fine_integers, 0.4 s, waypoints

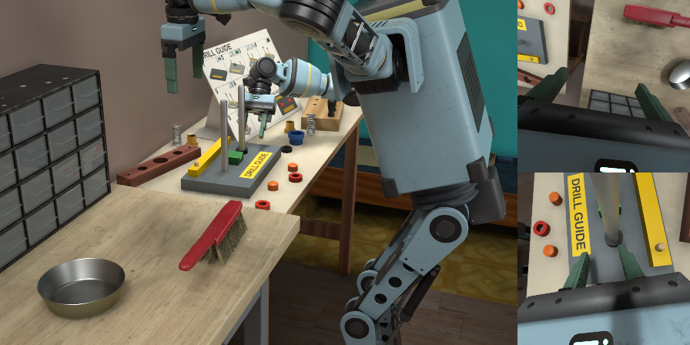R 476 -121 84, -7 65 -76, 99 12 0, 47. L 408 438 405, 0 0 -100, 0 100 0, 110. Base. Camera -208 1658 786, 32 -86 -40, -94 -35 0
47605,-12134,8414,-16869,-18986,-6332,4697,40834,43775,40450,33,-31416,18,11000,0,0,0

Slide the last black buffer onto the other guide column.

42352,-18716,7610,-13862,-23619,-3229,5978,40831,43781,40426,33,-31412,17,11000,2,2,0
